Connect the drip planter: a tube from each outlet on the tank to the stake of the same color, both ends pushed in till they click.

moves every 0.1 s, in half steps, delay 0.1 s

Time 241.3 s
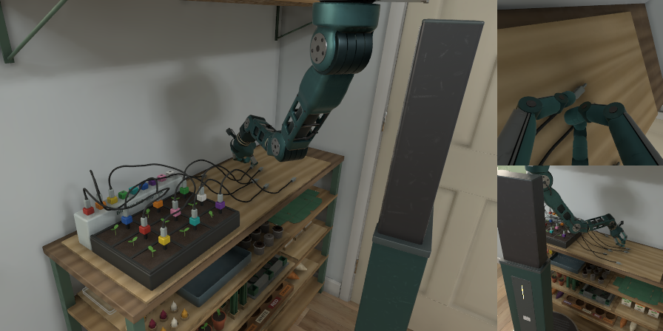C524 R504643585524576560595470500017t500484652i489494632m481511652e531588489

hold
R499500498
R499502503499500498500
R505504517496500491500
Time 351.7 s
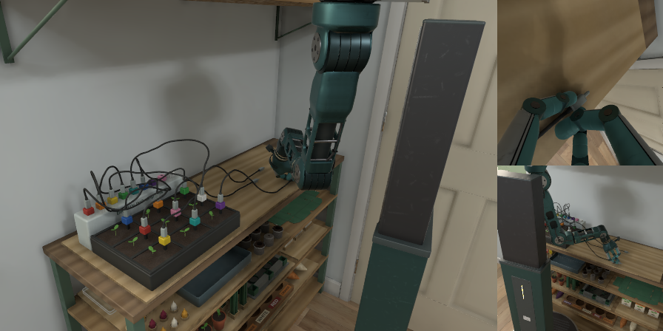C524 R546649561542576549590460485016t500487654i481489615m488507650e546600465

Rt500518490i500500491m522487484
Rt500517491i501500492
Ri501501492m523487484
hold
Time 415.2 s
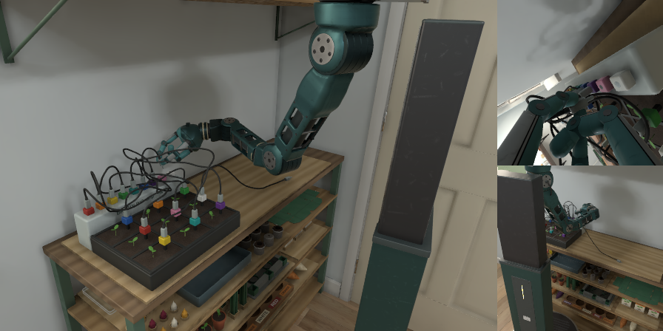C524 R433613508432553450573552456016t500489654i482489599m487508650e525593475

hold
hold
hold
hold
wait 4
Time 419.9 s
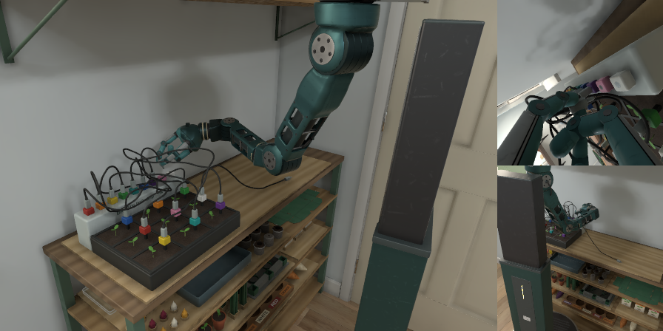C524 R433613507432554450573552456016t500489654i482489599m487508650e525594475

hold
hold
hold
hold
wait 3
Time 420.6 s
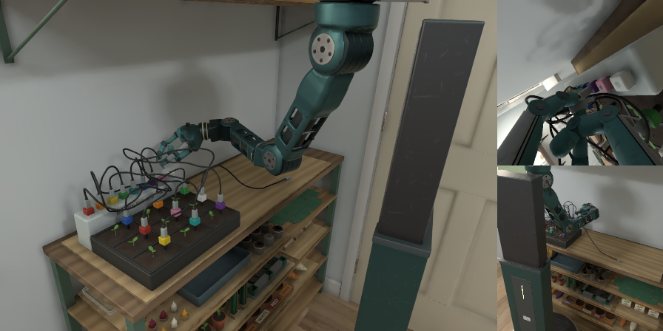C524 R433613507432554450573552456016t500489654i482489599m487507650e525594475

hold
hold
hold
hold
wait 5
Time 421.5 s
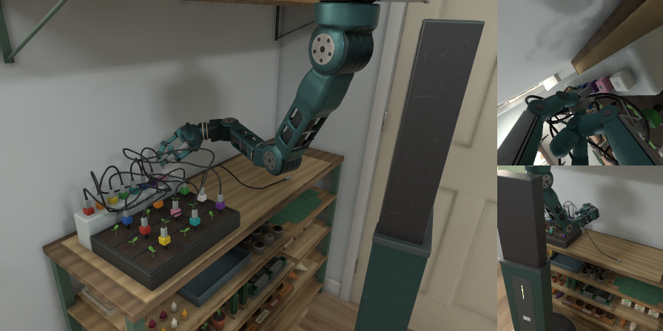C524 R433613507432554450573552456016t500489654i482489599m487507650e525594475

R500504500495502509500
R502510499492506516500
R502516499488508522500
R500518500486510525500
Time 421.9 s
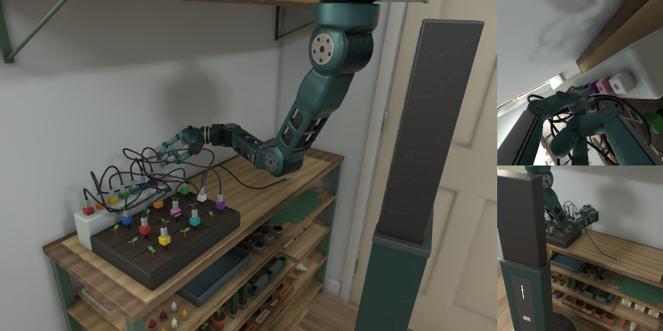C524 R433614507427546450568556452016t500489654i482489599m487507650e526594474

R500516500489510522500
R500512500492508516500
R500506500496504510500
hold
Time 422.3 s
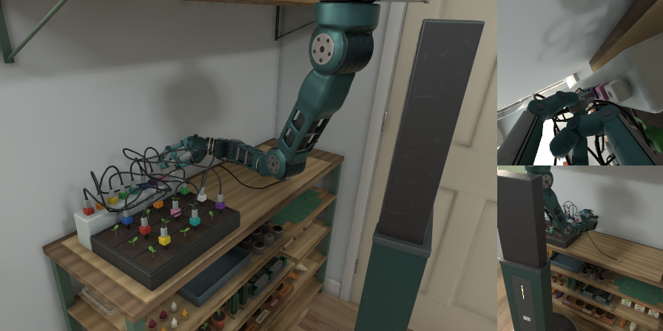C524 R433617507418531452556561444016t500488654i482489599m487507650e528595473

hold
hold
hold
hold
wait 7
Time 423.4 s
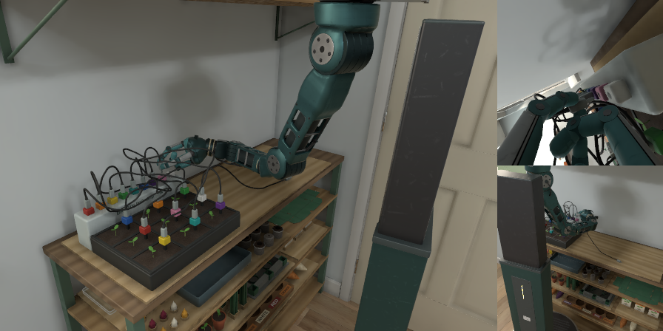C524 R433617507418531452556561444016t500488654i482489599m487507650e528595473

hold
hold
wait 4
R499504498499504503500
R499508498500508506500
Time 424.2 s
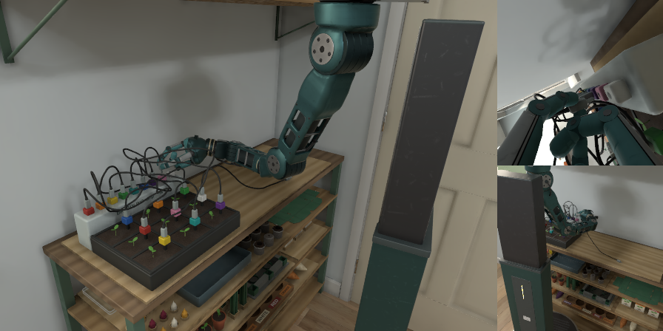C524 R433617507418531452556561444016t500488654i482489599m487507650e528595473

R502512499500508506500
R502512499
R500512500501502502500
R500512500
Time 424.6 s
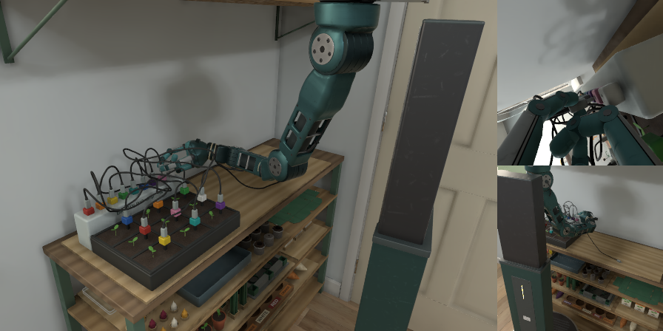C524 R433619507415528456551563441016t500488654i482489599m487507650e528596471

R500514500
R500518500
R500516500
hold
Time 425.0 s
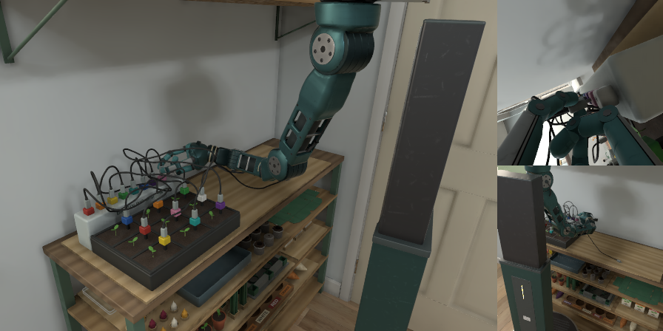C524 R433621508414526456550564441016t500488654i481489599m487507650e528596472

hold
hold
hold
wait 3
R498510496499506498500
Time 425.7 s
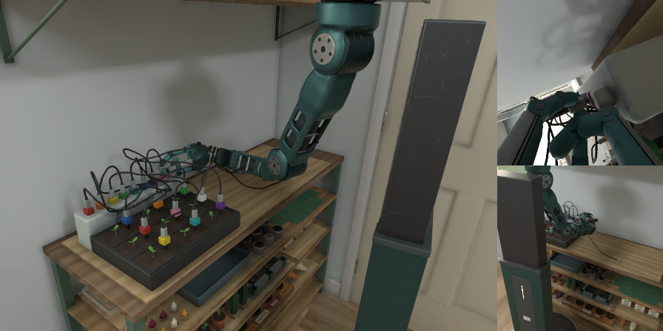C524 R433621508414527457550564441016t500488654i481489599m487507650e528596472

R498512496499510498500
R500514496499512498500
R500516496499510498500
R498518496501506497500
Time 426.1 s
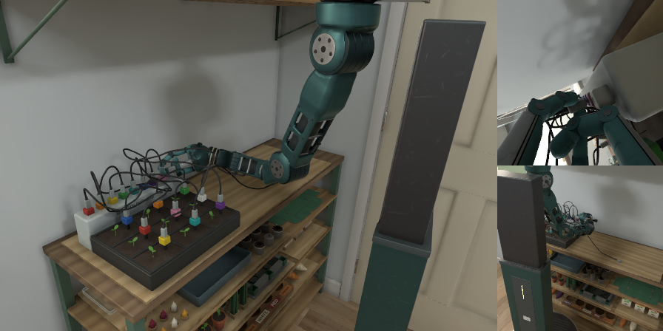C524 R433621508412526461546564438016t500488654i482489599m487507650e530597469

R499520498
hold
hold
R497510499
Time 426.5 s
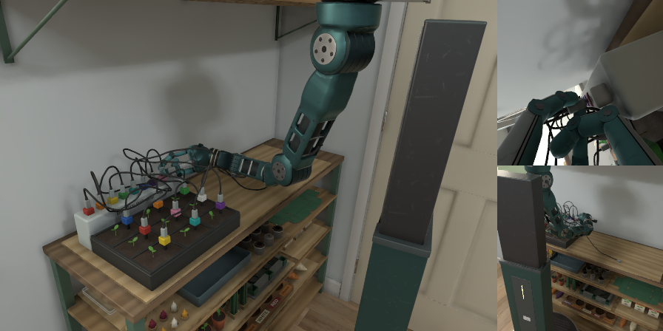C524 R434622507411526464544564437016t500488654i482489599m487507650e530598467

R497502499
R497502499
R499502498
hold
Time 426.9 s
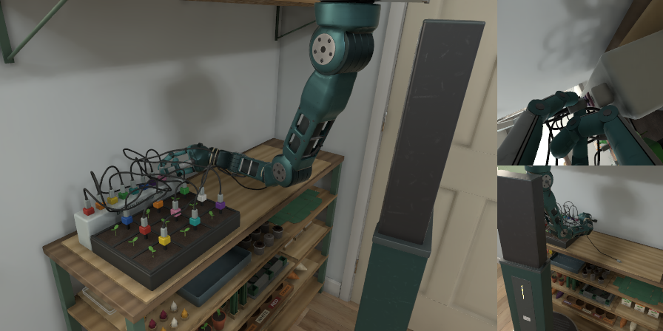C524 R433621507411527464545564437016t500488654i482489599m487507650e531598467

hold
Rt500502497m505497496
Rt500482501m487508501
hold
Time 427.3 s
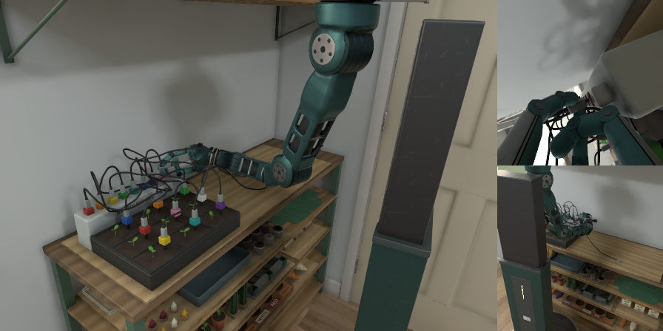C524 R433621507411527464545564437016t500487654i482489599m487507650e531598467

Rt500483500m485509502
Rt500495498m498501502
Rt500506496m504498501
Rt500512496m507496501
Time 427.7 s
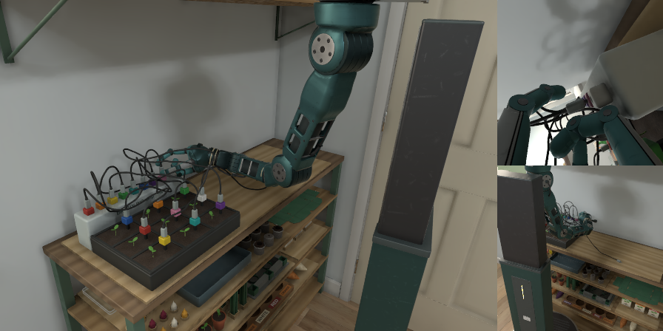C524 R433622507411527464545563437039t500468654i482489599m474515652e531598467

Rt500512495
hold
hold
Rt500501499
